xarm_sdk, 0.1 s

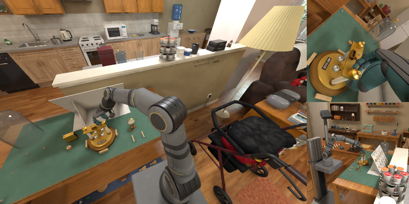R 456 269 165, 1 -2 -100, 24 97 -2, 28, tips 13 19 104, 20 60 105, 5 60 105. Base. Camera 16 129 660, 68 -27 -68, -37 -93 0
arm.set_servo_cartesian([456.4, 269.3, 164.5, -178.7, 0.8, 166.3])
arm.set_gripper_position(297)
arm.move_thumb(13.1, 18.9, 104.3)
arm.move_index(20.0, 59.7, 105.0)
arm.move_middle(5.0, 59.7, 105.2)
base.move(0.0, 0.0, 0.0)

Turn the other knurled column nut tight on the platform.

arm.set_servo_cartesian([456.7, 269.8, 166.0, -179.9, 0.0, 200.8])
arm.set_gripper_position(252)
arm.move_thumb(13.1, 21.9, 104.3)
arm.move_index(20.0, 57.2, 105.0)
arm.move_middle(5.0, 56.2, 105.2)
base.move(0.0, -0.2, 0.0)
